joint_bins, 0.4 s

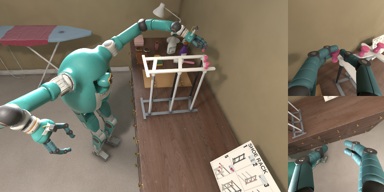R joints -28 99 77 86 117 -97 79, 363 -512 446, 49 31 -81, 35 -93 -13, 42, tips 0 -30 146, 12 29 146, -12 29 146. L joints 109 92 -81 83 -102 39 -60, 672 462 491, 94 3 -35, 3 -100 0, 9, tips 0 17 146, 12 -3 145, -12 -16 148. Torso joints 472. Base. Camera 777 -698 1105, -29 63 -72, 89 46 4

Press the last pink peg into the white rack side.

128 128 128 128 128 128 128 85 128 128 128 128 128 128 128 128 128 124 121 131 127 134 115 115 0 128 128 128 128 128 128 128 128 128 128 128 128 128
